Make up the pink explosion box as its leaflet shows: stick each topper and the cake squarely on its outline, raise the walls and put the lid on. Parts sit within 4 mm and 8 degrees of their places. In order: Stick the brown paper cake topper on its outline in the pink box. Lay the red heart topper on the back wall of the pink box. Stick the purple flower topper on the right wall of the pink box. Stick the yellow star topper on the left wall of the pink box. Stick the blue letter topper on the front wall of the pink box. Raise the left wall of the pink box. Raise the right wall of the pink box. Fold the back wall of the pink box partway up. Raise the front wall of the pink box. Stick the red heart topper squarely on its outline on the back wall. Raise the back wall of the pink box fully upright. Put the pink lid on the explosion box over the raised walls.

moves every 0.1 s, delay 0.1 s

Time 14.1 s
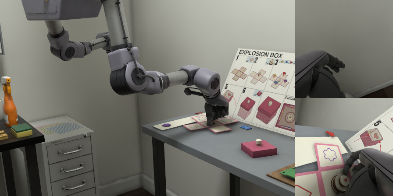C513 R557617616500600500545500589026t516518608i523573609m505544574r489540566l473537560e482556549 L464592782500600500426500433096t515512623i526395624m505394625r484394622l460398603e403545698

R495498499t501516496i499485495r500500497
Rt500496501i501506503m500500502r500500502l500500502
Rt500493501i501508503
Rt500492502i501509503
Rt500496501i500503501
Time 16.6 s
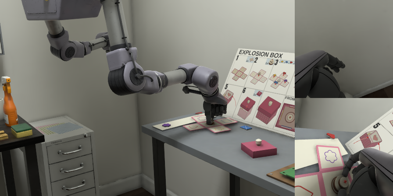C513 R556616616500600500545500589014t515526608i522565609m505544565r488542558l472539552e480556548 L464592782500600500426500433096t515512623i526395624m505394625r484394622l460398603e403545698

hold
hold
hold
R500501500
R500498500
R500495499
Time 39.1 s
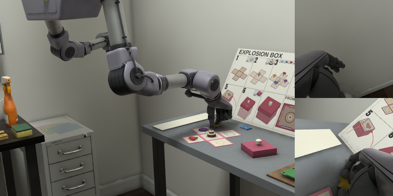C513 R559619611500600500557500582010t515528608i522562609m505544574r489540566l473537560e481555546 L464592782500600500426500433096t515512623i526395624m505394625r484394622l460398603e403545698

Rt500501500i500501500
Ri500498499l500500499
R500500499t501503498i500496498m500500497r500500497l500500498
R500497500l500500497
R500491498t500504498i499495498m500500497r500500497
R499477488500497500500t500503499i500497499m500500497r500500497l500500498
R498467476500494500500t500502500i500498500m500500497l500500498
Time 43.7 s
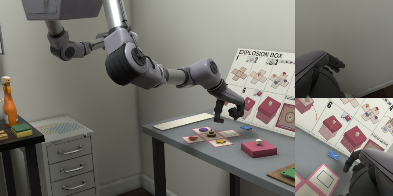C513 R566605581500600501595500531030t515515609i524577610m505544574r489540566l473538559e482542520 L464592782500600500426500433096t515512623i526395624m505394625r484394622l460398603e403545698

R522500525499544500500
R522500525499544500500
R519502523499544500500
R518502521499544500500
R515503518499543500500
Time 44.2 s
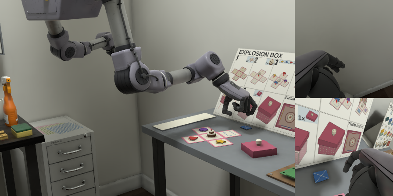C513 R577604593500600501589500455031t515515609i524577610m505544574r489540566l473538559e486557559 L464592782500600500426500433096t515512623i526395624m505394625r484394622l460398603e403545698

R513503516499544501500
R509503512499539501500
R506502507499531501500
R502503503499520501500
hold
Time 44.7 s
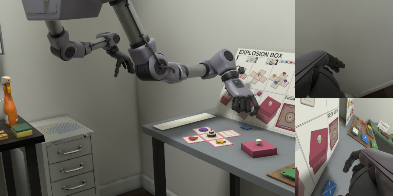C513 R583605600500600500540500408031t515515609i524577610m505544574r489540566l473538559e501552583 L464592783500600500426500433096t515512623i526395624m505394625r484394622l460398603e403545698

hold
R499500500500500500500
hold
R500501500
R501513500
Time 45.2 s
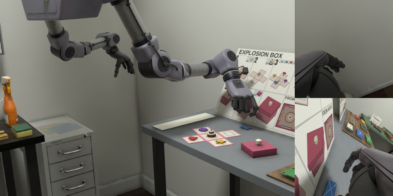C513 R583606600500600500532500405031t515515609i524577610m505544574r489540566l473538559e503551585 L464592782500600500426500433096t515512623i526395624m505394625r484394622l460398603e403545698

R501529499
R501534500500501500500
R501526500
R501514500
hold
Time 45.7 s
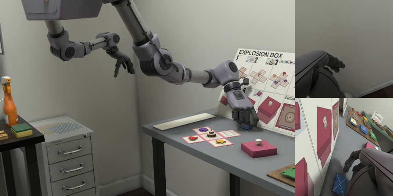C513 R584617600500600500531500405031t515515609i524577610m505544574r489540566l473538559e505550588 L464592782500600500426500433096t515512623i526395624m505394625r484394622l460398603e403545698

hold
hold
Ri500499500
Rt500504500i500496500
Rt500505500i499495500
Ri499495500
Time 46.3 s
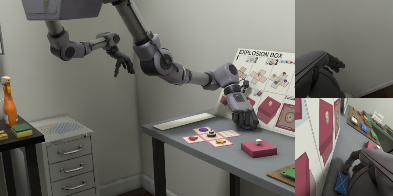C513 R583619600500600500531500405029t515516609i524576610m505544574r489540566l473538559e505550588 L464592782500600500426500433096t515512623i526395624m505394625r484394622l460398603e403545698

Rt500505500i499495500
Ri499495500
Rt500503500i499495500
Rt500499499i500499499
Rt501502499i500497498m500500498r500500498l500500499
Ri500497498m500500497r500500497l500500497
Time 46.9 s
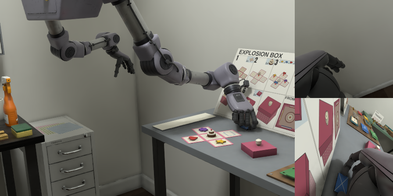C513 R584619600500600500531500405021t515521608i523569610m505544574r489540566l473538559e505550588 L464592782500600500426500433096t515512623i526395624m505394625r484394622l460398603e403545698

Rt501504499i500496499m500500497
R500498501t500504499m500500497r500500497
R500494501i499495499m500500497r500500497l500500498
R499484499500493500500m500500497l500500498
R496474497500483500500m500500497r500500497l500500498
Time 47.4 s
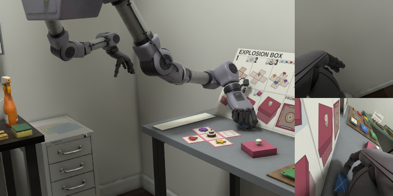C513 R584617600500600500532500405020t515522608i523569610m505544569r489540561l473538555e505550588 L464592782500600500426500433096t515512623i526395624m505394625r484394622l460398603e403545698

R493474495500471500500m500500497r500501498l500501498
R492481494500461500500
R492488494500455500500m500501498r500501499
R491491494500455500500
R490493493500455500500r500501499l500501499
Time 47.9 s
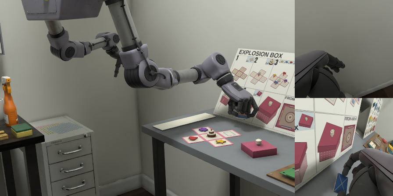C513 R580607598500600500581500441020t515522608i523569610m505544565r488541558l473539553e492556572 L464592782500600500426500433096t515512623i526395624m505394625r484394622l460398603e403545698

R490495493501455500500
R489496492501454500500
R489497492501454500500
R489499493501455500500
R490500493501454500500
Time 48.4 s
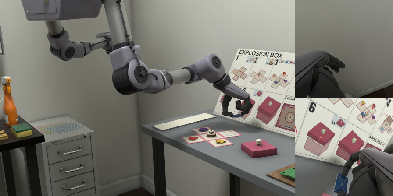C513 R575604594500600499599500516020t515522608i523569610m505545565r488542558l472539552e484554545 L464592782500600500426500433096t515512623i526395624m505394625r484394622l460398603e403545698

R490501493501454500500
R491502493501455501500
R491503494501454501500
R492503494501455501500
R494503495501454501500
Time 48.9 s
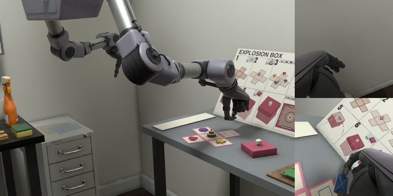C513 R570606590500600499557501582020t515522608i523568610m505545565r488542557l472539552e493541522 L464592782500600500426500433096t515512623i526395624m505394625r484394622l460398603e403545698

R495504495501455501500
R497503498501460501500
R498503499501467501500
R499502500501479501500
hold
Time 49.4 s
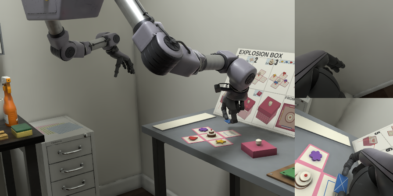C513 R568608589501600500491500600020t515522608i523568610m505545565r488542557l472539552e507535522 L464592782500600500426500433096t515512623i526395624m505394625r484394622l460398603e403545698

hold
R500500499500500501500
hold
hold
R500500500
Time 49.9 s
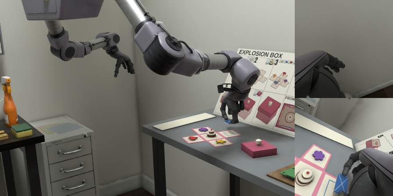C513 R568608589500600500488500599020t515522608i523569610m505545565r488542557l472539552e509535524 L464592782500600500426500433096t515512623i526395624m505394625r484394622l460398603e403545698

hold
R500503500
R500513500
R500522500499501499500
R499524500
R499520500
R500514500
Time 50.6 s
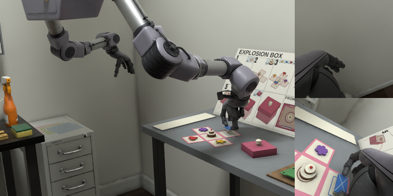C513 R568615589500600499489501599020t515522608i523569610m505545565r488542557l472539552e507539528 L464592783500600500426500433096t515512623i526395624m505394625r484394622l460398603e403545698

R500508500
R500504499
R500504499500500500500
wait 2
R500503500t501502500i500496499
R500502500t500501500i500499500
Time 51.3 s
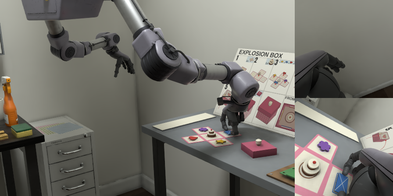C513 R568618589500600500488500599020t515522608i523569609m505545565r488542557l472539552e507541531 L464592782500600500426500433096t515512623i526395624m505394625r484394622l460398603e403545698

Rt500499500i500501500
R500500500
R499497500t500498500i500501500
R500492500t500498500i500502500
R500479499t500496500i500505500m500499504r500499503l500499503
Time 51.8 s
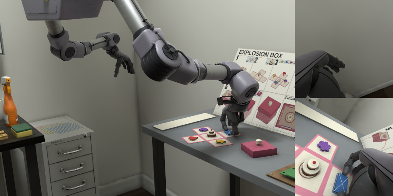C513 R568618589500600500488500599022t515521608i523570609m505545565r488542557l472539552e507541530 L464592782500600500426500433096t515512623i526395624m505394625r484394622l460398603e403545698

R500468499t500495501i500507501m500500506r500499505l500499504
R500463499m500500506r500499506l500499505
R500467500t500498500m500500505r500499505l500499504
R500480501i500501500m500499504l500499503
Rr500500502
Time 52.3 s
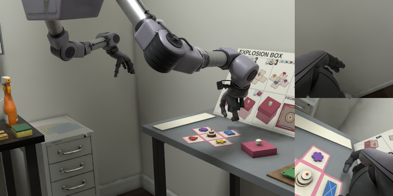C513 R568603588501600499489501599030t515516609i524577610m505544572r489540564l473538558e510532521 L464592782500600500426500433096t515512623i526395624m505394625r484394622l460398603e403545698

Rl500500501
R500500500r500500501
hold
Lm500507500r500502500
Lm500533494r502520501l502508504
Lm500555473r504552487l508536505
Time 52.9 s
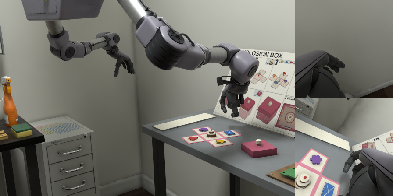C513 R568601589500600500489500599030t515516608i524577610m505543574r489540566l473538559e510531520 L464592782500600500426500433096t515512623i526395624m505395625r484394622l460398603e403545698

Li500501500m500551457r505562457l512560485
Lm500527461r503541447l510553457
Lm500508478r500514461l505526455
Lm500503492r500501484l500505474
Lm500501495r500500495l500499491
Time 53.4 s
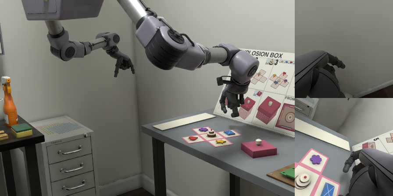C513 R568601589500600500489500599030t515516608i524577610m505543574r489540566l473538559e510531520 L464592782500600500426500433071t515512623i526396625m505456580r489460571l473464570e403545698

Ll500499496
Rt500499503i500503505
Rt500492512i501512513
Rt500482515i502521514
Rt500475511i501519509
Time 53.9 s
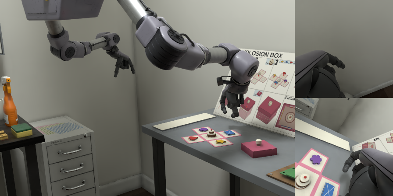C513 R568601589500600500489500599035t515513613i524583617m505543574r489540566l473538559e510531520 L464592782500600500426500433071t515512623i526396624m505457575r489460566l473462560e403545698

Ri501514502
hold
Rt500497499
hold
hold
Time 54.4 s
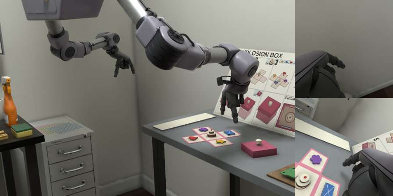C513 R568601589500600500489500599071t515489623i526605625m505543574r489540566l473538559e510531520 L464592782500600500426500433071t515512623i526396624m505457575r489460566l473462560e403545698

hold
R492498508501499500500t500506501i499496501 L502499485500504498500t500499500i499505501
R483495517503497501500t500510501i499493501 L505498468499509496500t500496501i499509501
R474494526508494503500t500512501i499490501 L506500451498519491500t500492501i499511501
R470493531512492504500t500511500i499490500 L508500444498529486500t500490501i499511500
R467493535515490505500t500511500i499490500 L508500439498535483500t500489500i499510500
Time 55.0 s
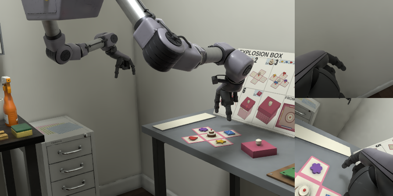C513 R562600594499600504484496599058t515497624i525597626m505543574r489540566l473538559e508532520 L466591771506600499418504443062t515508624i525405626m505457575r489460566l473462560e397548693

R467494535515490506500t500511500i499490500 L508500438497535483500t500490500i499511500
R469495535515490506500t500511500i499490500 L509501439496535483500t500490500i499511500
R468496535514490505500t500511500i499489500 L509502440496536482500t500489500i499511500
R468497534514490505500t500511500i499489500 L509503441496536482500t500488500i499511500
R468498535515490506500t500509500i499489500 L509504440496535483500t500489500i499511500
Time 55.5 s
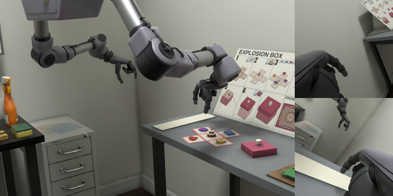C513 R544597613486595528469469590033t515514624i524581626m505543574r489540566l473538559e502540526 L473592739530594485405530499037t515491624i523422626m505457575r489460566l473462560e382550688

R468499535515490506500t500507500i499489500 L511505439496536482500t500491500i499511500
R468500535515490505500t500507500i499489500 L511506439497536482500t500492500i499510500
R468501535514490505500t500509500i499489500 L511507440497536483500t500491500i499508500
R469502535514490505500t500510500i499494499 L512508441497535484500t500490500i500506500
R473502530510492504500t500504500 L511507449497526488500t500489500i500504500
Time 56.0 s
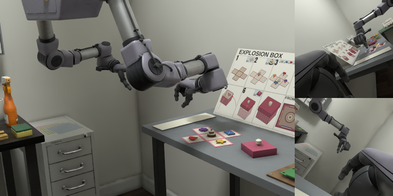C513 R526596631471583547459444572012t515527624i522563626m505543574r489540566l473538559e494550541 L479594708539582459434556550014t515477624i522438626m505457575r489460566l473462560e393553684

R479502523506496502500t501506498i499490497m500500499r500500499l500500499 L508505460498515493500t500498499i500505498m500500499
R487501512502498501500t500499500i500499500m500500501r500500501l500500501 L503504476499507497500t501489497i499514495m500500497r500499498l500500498
Rt500502501i500499501m500500501r500500501l500500501 L501502490t500499500i500500501m500499500r500500499l500500499
Rt501507498i500496498m500500499r500500499l500500499 L501500499t499499501i500496502m500500501
R501500500t500499500i500501500m500500499r500500499l500500499 Lt499502501i500494502r500500501l500500501
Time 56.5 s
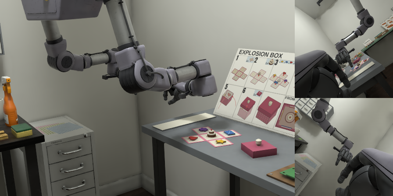C513 R516596641463577553456436563003t515533624i521557625m505543575r489540567l473538560e489555551 L482597690537577447457564563000t516464623i521449623m505457573r489460565l473462559e403555677

Rt499500500i500501500 Lt499499500i500498500
Rt500508498i499493498m500500499r500500499l500500499 Lt500498500i500499500
Rt502520493i499482492m500500497r500500497l500500498 B500497498
Rt500498501i500503501m500500501r500500501l500500501 B500488491
Rt500494502 B499475481
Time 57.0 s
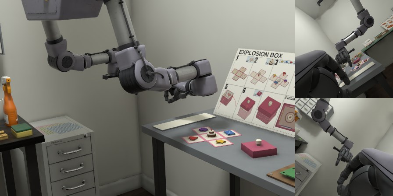C513 R516596641463577553456436563000t515541622i521551623m505543572r489540564l473538558e489555551 L483597690537577447457564563000t515465624i521443625m505457575r489460566l473462560e404555677

B498462471
B498450463
B497441457
B496435452
B496434451
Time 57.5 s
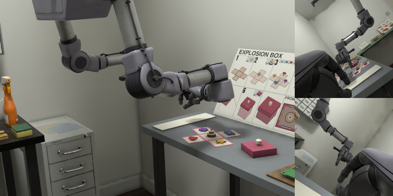C513 R533596615469577556463436567000t515536624i521558625m505543574r489540566l473538560e496555529 L504596668531577444464564567000t515465624i521442626m505457575r489460566l473462560e424555663

B496434450
B496438453
B497444458
B498452464
B498464473
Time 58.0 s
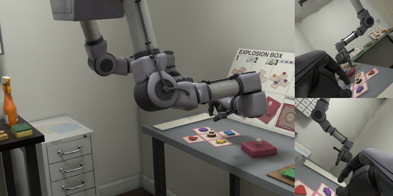C513 R553596570479577561475436573000t515536624i521558625m505543574r489540566l473538560e501555491 L534597626521577439476564573000t515465624i521442626m505457575r489460566l473462560e454555636

B499477482
B500490492
hold
hold
hold
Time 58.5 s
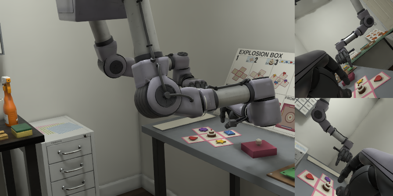C513 R557596555483577562479436574000t515536624i521558625m505543574r489540566l473538560e502555479 L542597612517577438480564574000t515465624i521442626m505457575r489460566l473462560e463555626

hold
hold
hold
R500506501 L500501482500497500500
R500512502 L501502464500494500500
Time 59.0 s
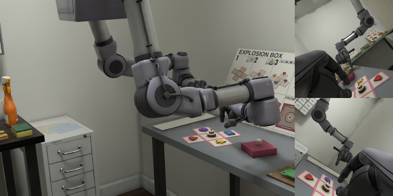C513 R557596555483577562479436574000t515536624i521558625m505543574r489540566l473538560e502555480 L541597613518577438480564574000t515465624i521442626m505457575r489460566l473462560e463555627

R499516502 L500507452500491500500
R500516502 L500511452500488500500
R500516503 L500518456500485500500
R500517503 L500526461500483500500
R500517502 L499531473500485500500
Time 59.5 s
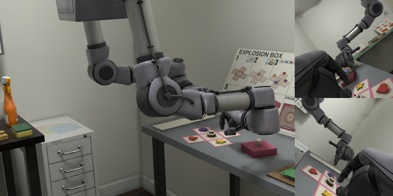C513 R557604557483577562479436574000t515536624i521558625m505543574r489540566l473538560e503556484 L543601591528577442467564569000t515465624i521442626m505457575r489460566l473462560e454559606

R500516502 L499531487500488500500
R500515502 L499524497
R500513502 L498514501500497500500
R500509503 L499506502
R499506505 Lt499504501
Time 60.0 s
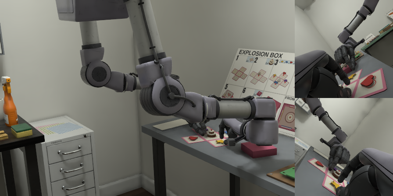C513 R557612558483577562479436574000t515536624i521558625m505543574r489540566l473538560e505556488 L543614585537577448455564562000t516461623i521442626m505457575r489460566l473462560e450558598

R498503507 Lt499506502
R498500509 Lt499508502
R498496507 Lt499509503
R497493505 Lt499509503
R498490503 Lt499510503
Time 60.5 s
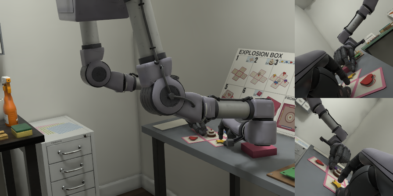C513 R557613560483577562479436574003t514533625i521558625m505543574r489540566l473538560e505557490 L543614585538577448455564562000t516460623i521442626m505457575r489460566l473462560e450558598

R498488502t501505499 Lt498511503
R498489503t502506499 Lt498512502
R498491504t502507499 Lt498513502
R498491504 Lt498514502
R498491505501500501500t502507499 Lt498514503
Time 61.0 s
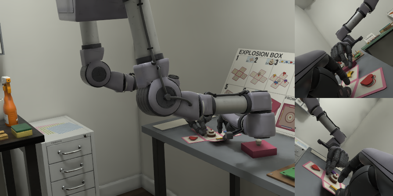C513 R556607561483577561479436574004t514532625i521558625m505543574r489540566l473538560e502557489 L543614585538576448455564562000t516461623i521442626m505457575r489460566l473462560e450558598

R497491507t502506498 Lt498514503
R496490509t502505498 Lt498515503
R495488513 Lt498515503
R494487517 Lt498516503
R494488520t501501500
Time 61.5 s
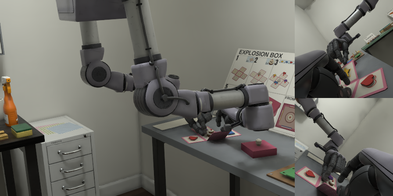C513 R555602564483577562479436574000t516539623i521558625m505543574r489540566l473538560e500557490 L543614585538576448455565562000t516462623i521442626m505457575r489460566l473462560e450558598

R494490521t500499501 Lt497517504
R494493522t499497501
R494497522t499496501 Lt497518504
R495501519 Lt497519503
R496503517t499497501
